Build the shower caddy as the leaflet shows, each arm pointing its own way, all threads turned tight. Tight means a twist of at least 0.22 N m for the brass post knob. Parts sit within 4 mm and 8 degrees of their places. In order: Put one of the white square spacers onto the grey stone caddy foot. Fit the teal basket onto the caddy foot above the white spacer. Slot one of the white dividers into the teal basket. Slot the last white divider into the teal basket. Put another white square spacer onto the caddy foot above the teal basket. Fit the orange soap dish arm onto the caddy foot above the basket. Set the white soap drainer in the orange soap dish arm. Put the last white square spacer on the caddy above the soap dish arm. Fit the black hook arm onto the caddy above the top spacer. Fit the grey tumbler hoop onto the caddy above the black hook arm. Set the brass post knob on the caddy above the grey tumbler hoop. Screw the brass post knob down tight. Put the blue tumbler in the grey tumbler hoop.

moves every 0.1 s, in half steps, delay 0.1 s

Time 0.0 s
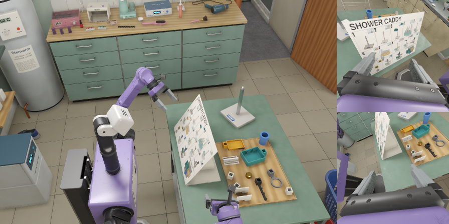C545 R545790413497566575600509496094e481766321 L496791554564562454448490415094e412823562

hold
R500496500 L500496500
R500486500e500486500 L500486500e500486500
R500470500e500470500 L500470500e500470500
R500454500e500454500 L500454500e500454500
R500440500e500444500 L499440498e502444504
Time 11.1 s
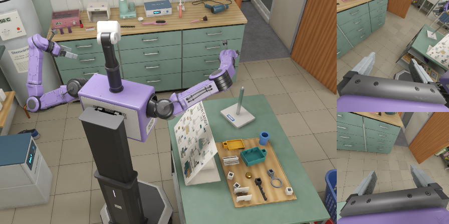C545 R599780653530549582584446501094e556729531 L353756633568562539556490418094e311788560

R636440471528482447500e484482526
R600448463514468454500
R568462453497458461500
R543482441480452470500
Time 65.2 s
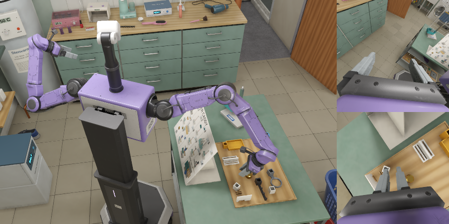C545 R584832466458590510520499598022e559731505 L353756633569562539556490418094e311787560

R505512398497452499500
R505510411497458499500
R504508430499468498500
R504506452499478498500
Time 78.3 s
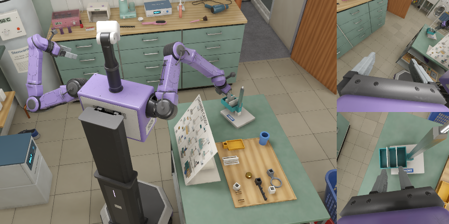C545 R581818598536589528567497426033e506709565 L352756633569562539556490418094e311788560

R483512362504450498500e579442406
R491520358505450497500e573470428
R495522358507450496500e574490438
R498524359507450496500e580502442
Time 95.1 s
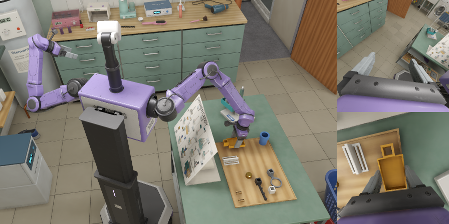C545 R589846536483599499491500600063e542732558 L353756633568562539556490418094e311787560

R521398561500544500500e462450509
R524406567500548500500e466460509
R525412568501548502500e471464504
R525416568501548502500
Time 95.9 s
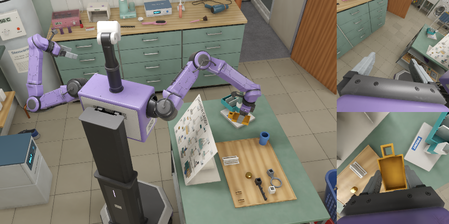C545 R596816558485599507543500590063e532720559 L353756633568562539556490418094e311788560

R527416567500550500500e482482500
R527418567500550500500
R527418567500550500500
R524420567502550499500
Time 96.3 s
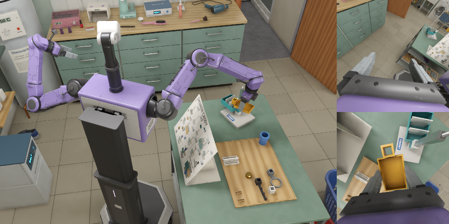C545 R600803569487599511567500574063e530717559 L353756633568562539556490418094e311788560

R524422562502548499500
R520432555502540499500
R516446543500532500500
R510466528500522500500
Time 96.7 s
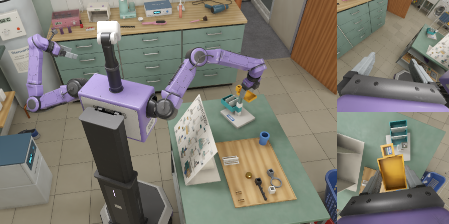C545 R604791578491599514583500556063e529715558 L353756633568562539556490418094e311788560

R506482515
R503494505
hold
hold
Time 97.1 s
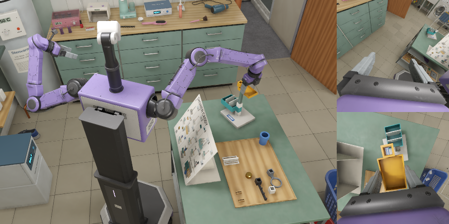C545 R605789580492599515586500552063e529715557 L353756633568562539556490418094e311788560

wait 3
R515502510
R529506521
R533516523e537536501
R528526519e529532503
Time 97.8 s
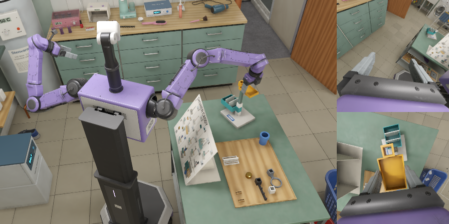C545 R608790582491599514586500552063e533718557 L353756633569562539556490418094e311788560

R516536509e518528509
R506540503e511520508
R500540500e507520510
R498542501e504520512
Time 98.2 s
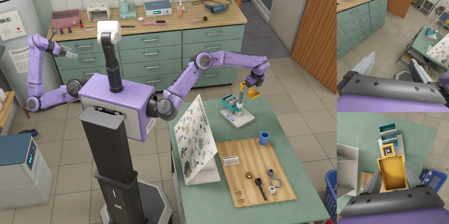C545 R610796584492599515586500552063e535722558 L353756633568562539556490418094e311788560

R500556500
R500572500
R500594500
R500604500
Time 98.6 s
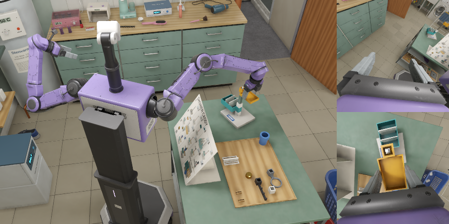C545 R610807584491599514586500552063e536727560 L353756633568562539556490418094e311788560

R500604500
R502592499e517552511
R500572500e510542511
R500550500
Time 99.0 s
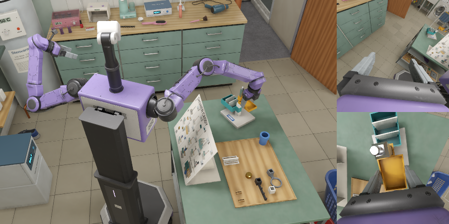C545 R610823584491599514585500552063e539735562 L353756633568562539556490418094e311788560

R500528500500500500500
hold
hold
hold
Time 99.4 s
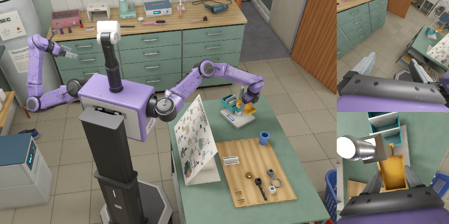C545 R610826584491599515585500552063e540737562 L353756633568562539556490418094e311788560

hold
hold
hold
hold
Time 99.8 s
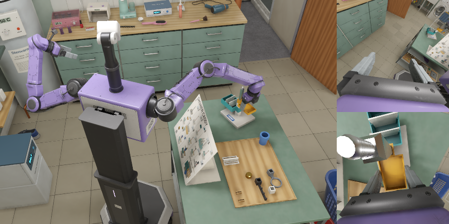C545 R610826584491599515585500552063e540737562 L353756633568562539556490418094e311788560

hold
hold
hold
hold
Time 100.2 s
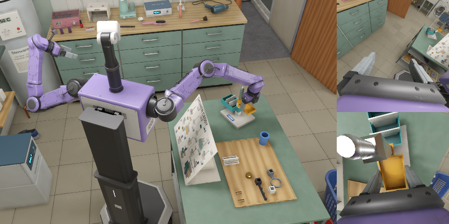C545 R610826584491599515586500552063e540737562 L353756633568562539556490418094e311788560

hold
hold
hold
hold
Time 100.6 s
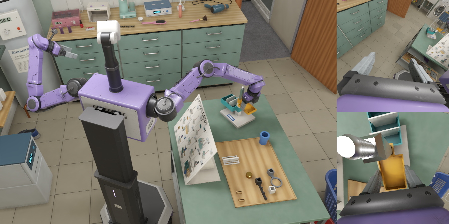C545 R610826584491599515585500552063e540737562 L353756633568562539556490418094e311788560

hold
hold
hold
hold
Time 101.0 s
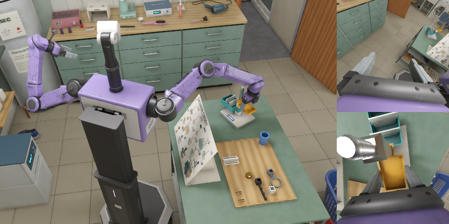C545 R610826584491599515585500552063e540737562 L353756633568562539556490418094e311788560

hold
hold
hold
hold
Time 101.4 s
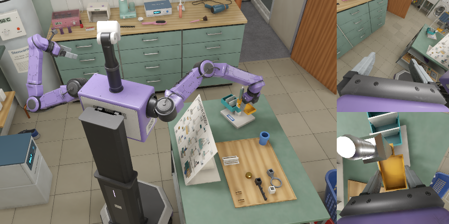C545 R610826584491599515585500552063e540737562 L353756633568562539556490418094e311788560

hold
hold
hold
hold
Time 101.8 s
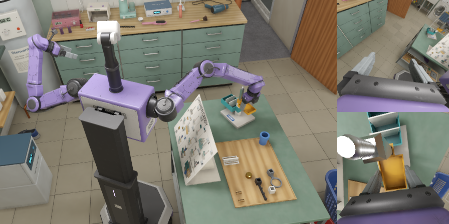C545 R610826584491599515585500552063e540737562 L353756633568562539556490418094e311788560

R500502500500500500510
hold
hold
hold
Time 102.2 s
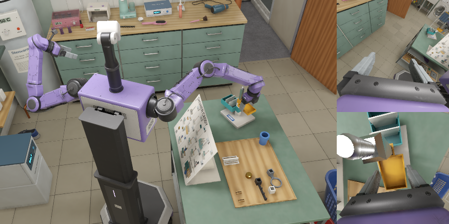C545 R610826584491599515585500552073e540737562 L353756633568562539556490418094e311788560

hold
hold
R501490497
R503466494
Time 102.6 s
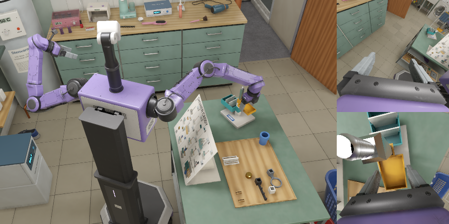C545 R610826584491599515585500552073e540737562 L353756633568562539556490418094e311788560

R499444478500494500500
R487438450500480500500
R472450422500468500500e479444491
R460478403500458500500
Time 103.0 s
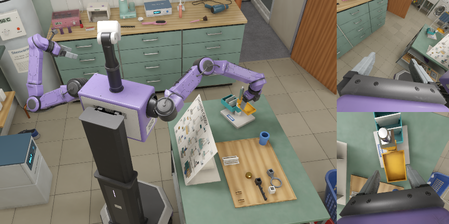C545 R609817577490599514581499559073e538729560 L353756633568562539556490418094e311788560

R455502397498452501500
R455522393498450501500
R455532390498450501500e499482489
R456540387499450503500e503490489
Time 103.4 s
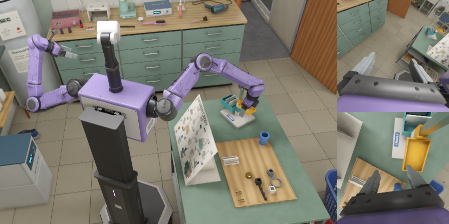C545 R601819560487599511562500578073e535724559 L353756633568562539556490418094e311788560

R455544386501450502500e509498491
R455546386500450500500
R455548386500450500500
R458548386498450501500
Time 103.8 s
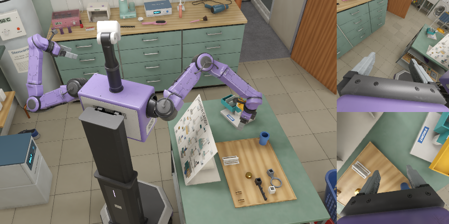C545 R594826542484598507538499593073e537723557 L353756633568562539556490418094e311787560

R459548384498450501500e525512482
R459550384498450501500e526516482
R458548386500450500500e528518481
R459546393500452500500
